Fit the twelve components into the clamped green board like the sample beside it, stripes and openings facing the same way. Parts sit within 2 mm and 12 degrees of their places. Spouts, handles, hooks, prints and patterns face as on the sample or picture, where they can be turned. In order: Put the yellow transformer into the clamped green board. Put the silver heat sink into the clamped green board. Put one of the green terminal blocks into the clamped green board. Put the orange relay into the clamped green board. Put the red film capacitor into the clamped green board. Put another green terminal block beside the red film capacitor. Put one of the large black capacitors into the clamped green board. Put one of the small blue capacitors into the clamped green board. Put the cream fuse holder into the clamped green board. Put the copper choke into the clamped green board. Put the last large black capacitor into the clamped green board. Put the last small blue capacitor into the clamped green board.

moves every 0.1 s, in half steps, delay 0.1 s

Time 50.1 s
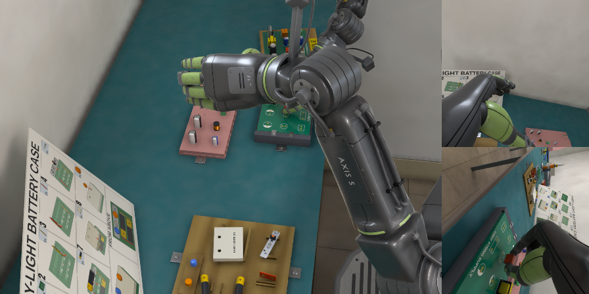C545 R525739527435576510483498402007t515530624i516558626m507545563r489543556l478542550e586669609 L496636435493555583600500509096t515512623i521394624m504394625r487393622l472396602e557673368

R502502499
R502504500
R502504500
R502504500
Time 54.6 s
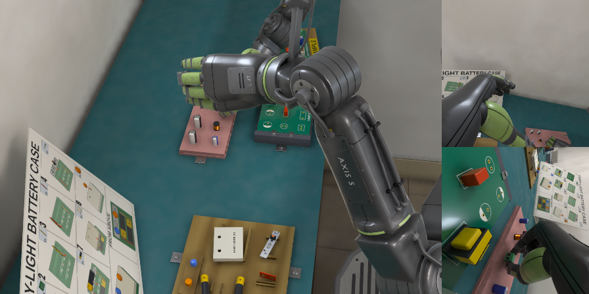C545 R488743533435575511482498402003t515533624i516560625m507543572r490540564l479539558e568665596 L496636435493555583600500509096t515512623i521394624m504394625r487393622l472396602e557673368

R513468497m500500497r500500497l501500497
R530466489m500500497
R550470481m500500497r500500497
R573478473m500500497r500500497l500500498e524496520
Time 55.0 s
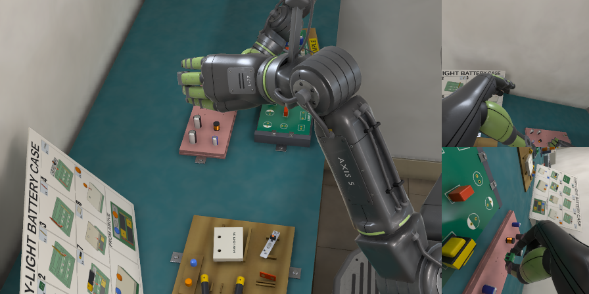C545 R493737531435575511482498402003t515533624i516560626m507544569r490540561l479539555e569660597 L496636435493555583600500509096t515512623i521394624m504394625r487393622l472396602e557673368

R588486468e524510520
R598494463m500500497r500501498l500500498e528524521
R600500461e525536516
R598504463
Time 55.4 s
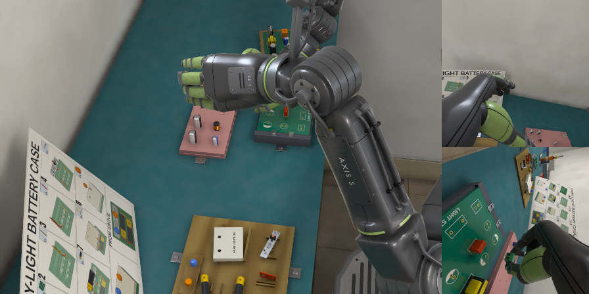C545 R512735524435575511482499402003t515533624i516560626m507544565r490540558l479539553e575662602 L496636435493555583600500509096t515512623i521394624m504394625r487393622l472396602e557673368

R593508465m500501498r500501499l500501499
R580512470
R562512476
R538512487r499501499l500501499
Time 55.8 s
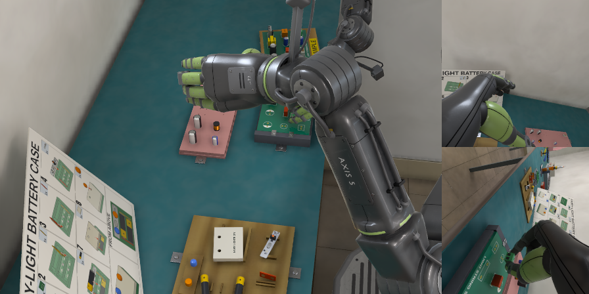C545 R530737517435575511482499402004t515533624i516560626m507545563r491541557l479540552e579671604 L496636435493555583600500509096t515512623i521394624m504394625r487393622l472396602e557673368

R518508492
R507504498
Rr500502499l500501500
hold
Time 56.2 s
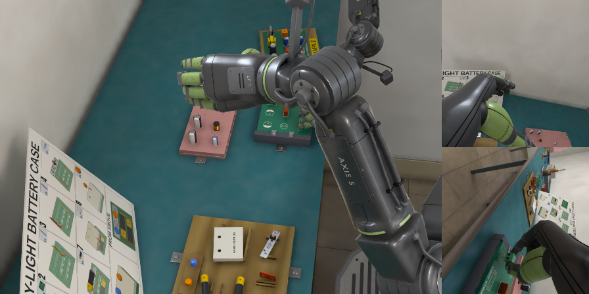C545 R533739515435575511482499402004t515533624i516560626m507545563r490542556l478541551e579675604 L496636435493555583600500509096t515512623i521394624m504394625r487393622l472396602e557673368

hold
R501500502
R501502502498498500500
R501502502496498499500
R501504502
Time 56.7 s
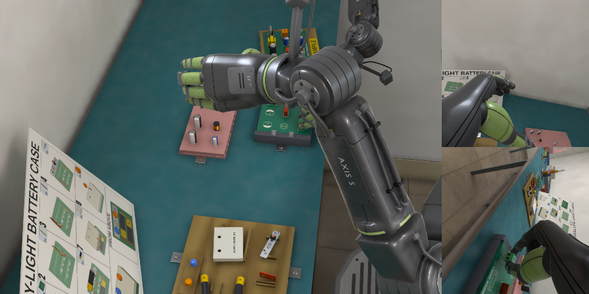C545 R533739515435575510482498402004t515533624i516560626m507545563r490543556l478542551e580675604 L496636435493555583600500509096t515512623i521394624m504394625r487393622l472396602e557673368

R502504500
R502504500
R502504500
R502506500
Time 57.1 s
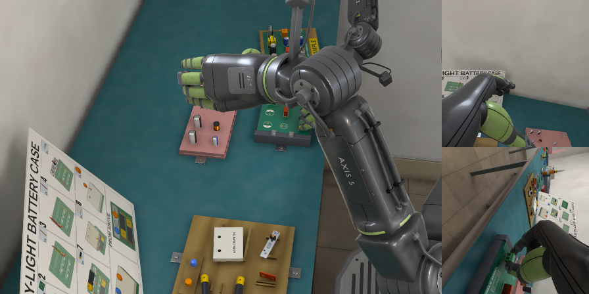C545 R533741515435576509483497402004t515533624i516560626m507545563r490544556l478542551e580676604 L496636435493555583600500509096t515512623i521394624m504394625r487393622l472396602e557673368

R502504500
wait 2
Rt501504499i501496499
R501498502t501500500i500499500
Rt500498500i500502500
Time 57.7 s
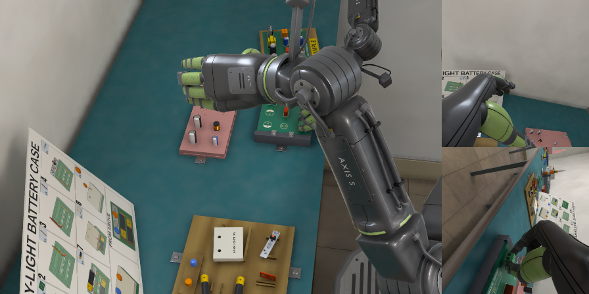C545 R533742515435576509483497402004t514533624i516560626m507545563r490544556l478542551e581677604 L496636435493555583600500509096t515512623i521394624m504394625r487393622l472396602e557673368

R502496500t500496500i499504500
R502492500t500490500i499510500m500500502r500499502l500499501
R502486500t500487500i499514500m500500504r500498505l501498505
R500480502500498500500i500510500m500499504r500499504l500499503e495478503
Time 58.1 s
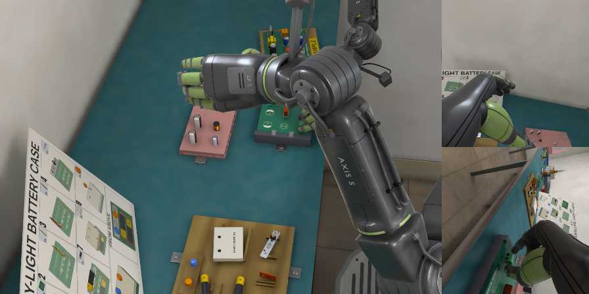C545 R533741515435576509483497402014t515527625i515567626m507545564r490543557l478541552e580676604 L496636435493555583600500509096t515512623i521394624m504394625r487393622l472396602e557673368

R493474502500496500500m499498508r500498506l501498505e493470502
R480474505500492500500m499499507r500499505l501499504e493462502
R463478509500486500500
R445488513500478502500
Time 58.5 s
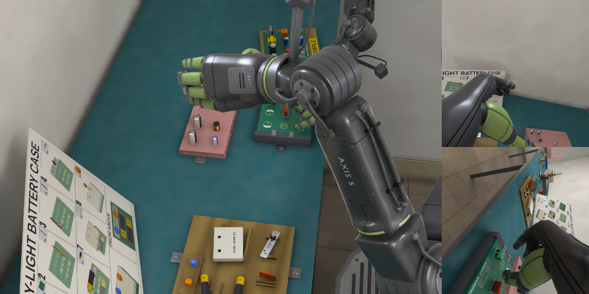C545 R530736515435576506487497401025t514519625i515575626m506543572r490541564l479539558e579671605 L496636435493555583600500509096t515512623i521394624m504394625r487393622l472396602e557673368

R432496516501472502500m500500501r500500502l500500501
R419498519501468502500m500500501l500500501
R409498519500466502500
R404498520500464502500
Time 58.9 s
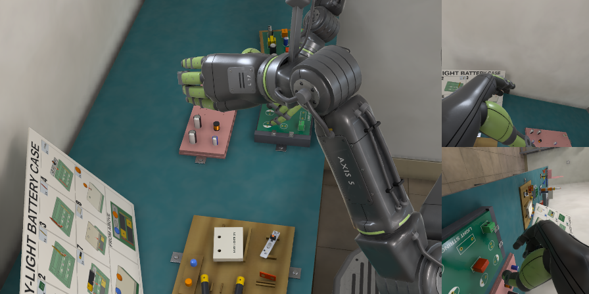C545 R517735518434575495505498400026t514518625i515575626m506543573r490541566l479539559e575659602 L496636435493555583600500509096t515512623i521394624m504394625r487393622l472396602e557673368

R402496521500462502500
R402494521499462504500e445490439
R404496520499464504500e451528447
R415500518501468502500e456554452
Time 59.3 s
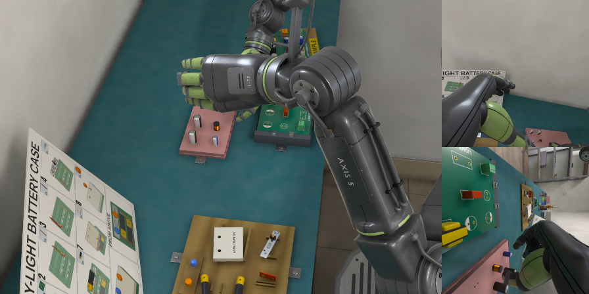C545 R493734521437573474536498407026t514518625i515575626m506543574r490541566l479539559e563651589 L495636435493555583600500509096t515512623i521394624m504394625r487393622l472396602e557673368

R423502518501472502500e459562449
R438504516500476502500e466564446 Le497502503
R454504511500482502500e470556447
R473504508500490502500e482538463
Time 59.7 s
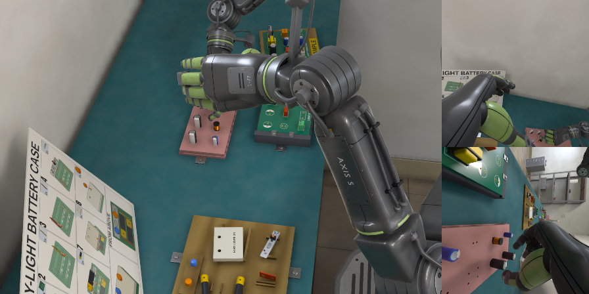C545 R477735524443572462554499416026t514518625i515575626m506543574r490541566l479539559e554663578 L496636435493555583600500509096t515512623i521394624m504394625r487393622l472396602e556673368

R491504504
R497500503
R501498502
hold
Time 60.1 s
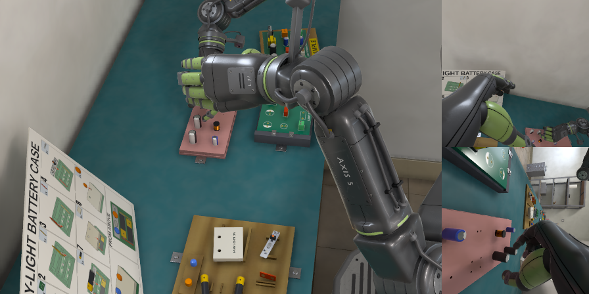C545 R475736524443572460556499417026t514518625i515575626m506543574r490541566l479539559e552668573 L496636435493555583600500509096t515512623i521394624m504394625r487393622l472396602e556674368

hold
R499504498t501506500i500493500
R497510495
R498516493i500493500
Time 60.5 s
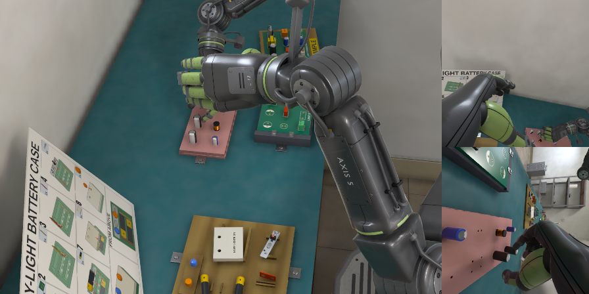C545 R474737524443572460556499417022t515521625i515572626m506543574r490541566l479539559e552668573 L496636435493555583600500509096t515512623i521394624m504394625r487393622l472396602e556674368

R499520498t500505500i500493500
R500516500t500504500i500493500
R502510500t499505500i500493500
R502502500t500505500i501492500
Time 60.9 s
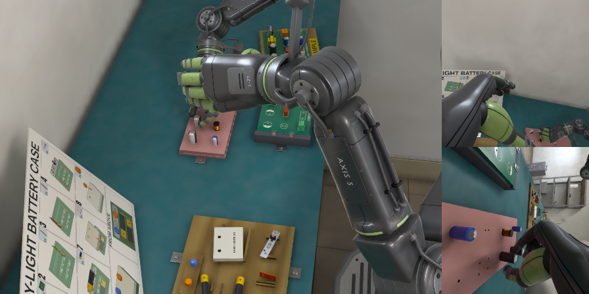C545 R473741523443572460556499417012t515526625i515564626m506543574r490541566l479539559e551672570 L496636435493555583600500509096t515512623i521394624m504394625r487393622l472396602e556674368

Rt500505500i501492500
Rt500505500i500496499
Rt500503499i500494498
Rt500507498i501491497m500500498r500500498l500500499
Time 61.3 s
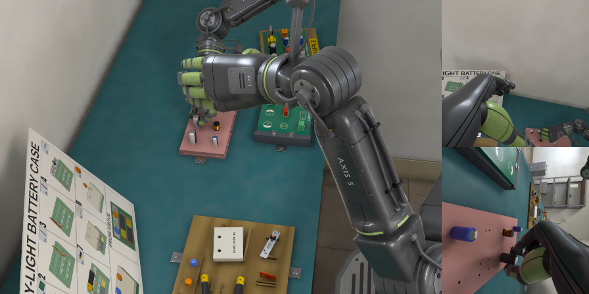C545 R473741523443572460556499417007t515530625i515559627m506543574r490541566l479539559e551673570 L496636435493555583600500509096t515512623i521394624m504394625r487393622l472396602e556674368

Rt501508498i502490497m500500497r500500497l501500497
R501492502t501508498
R501484502m500500497r500500497
R503476503t500508498m500500497r500500497l500500498
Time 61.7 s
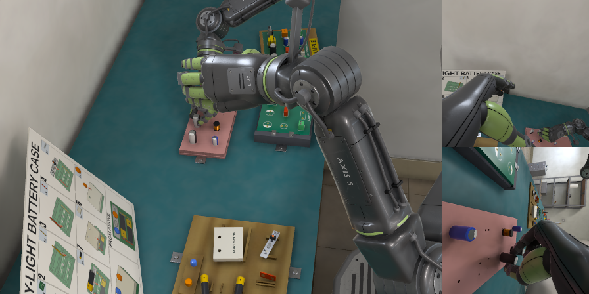C545 R473741523443572460556499417006t515530625i516559626m506543572r490541564l479539557e551672570 L496636435493555583600500509096t515512623i521394624m504394625r487393622l472396602e556674368

R506472501500504500500
R510474500500512500500m500500497r500500497l500500498
R515476499500520500500
R520484501500530500500m500500497r500501497l500501498
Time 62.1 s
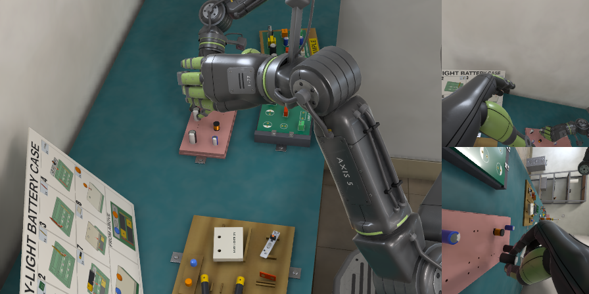C545 R474735523441572464551499414006t515530625i516558626m506544568r490541560l479539555e552667574 L496636435493555583600500509096t515512623i521394624m504394625r487393622l472396602e556674368

R525492500500540500500
R529496499498550500500
R532496498498558500500m500501498r499501499l500501499
R533496498500566500500
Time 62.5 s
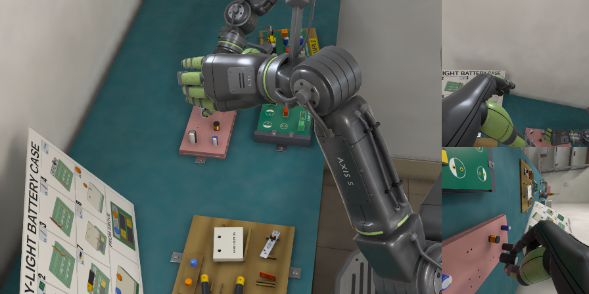C545 R479734524433573484521498402006t515530625i516558626m506544566r490541558l478540553e558660585 L496636435493555583600500509096t515512623i521394624m504394625r487393622l472396602e556674368

R534496496500572500500
R536498497500576500500
R537498499500580500500
R537498501502586500500
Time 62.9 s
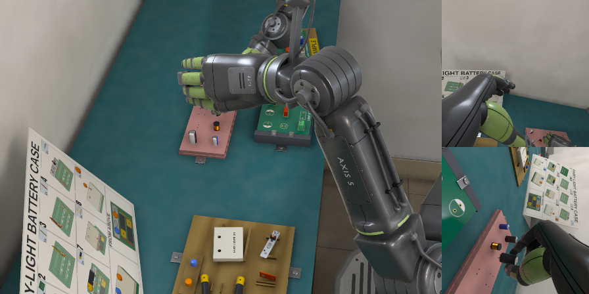C545 R486734524435573520468498405006t515530625i516558626m506545564r490542557l478541552e561655588 L496636435493555583600500509096t515512623i521394624m504394625r487393622l472396602e556674368

R537498501502588500500
R535498500502590500500
R534498502502590500500e454534419
R534498502502590500500e459532416
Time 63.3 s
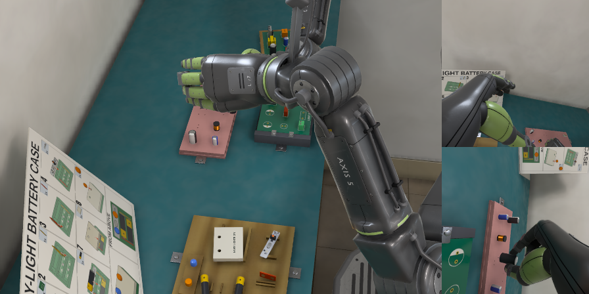C545 R495735525462574555417498444006t515530625i516558626m506545564r490542557l478541552e554659578 L496636435493555583600500509096t515512623i521394624m504394625r487393622l472396602e556674368

R532496504502590500500e467536418
R530496505502588500500e474538421
R530498505500586500500e481540427
R530500505500580498500
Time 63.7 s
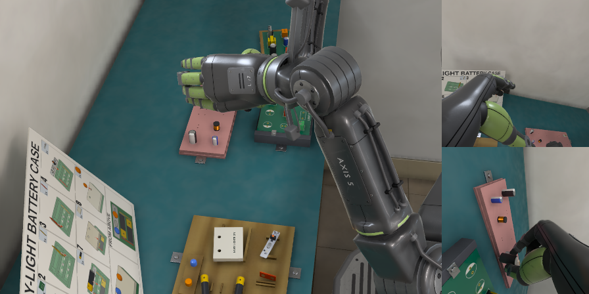C545 R503735526503574567400499506006t515530625i516558626m506545564r490542557l478541552e548666562 L496636435493555583600500509096t515512623i521394624m504394625r487393622l472396602e556673368

R527498507500574498500t502508498e491524446
R526498511502568499500e491500452
R524498510502562500500e491482454
R521500507500554500500e494484466
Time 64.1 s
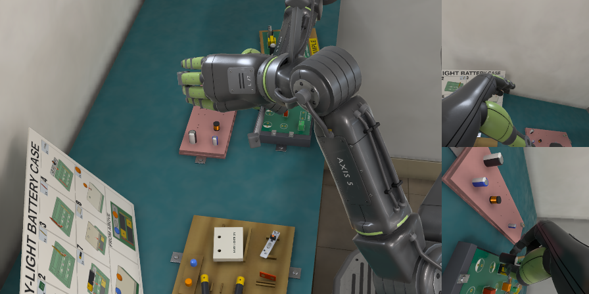C545 R510735528538574555418501557006t516530625i516558626m506545564r490542557l478541552e545671551 L496636435493555583600500509096t515512623i521394624m504394625r487393622l472396602e556674368

R517500506500546500500e497490472
R517504508500536500500e496496476
R513504505500526500500e498496483
R507506504500516500500
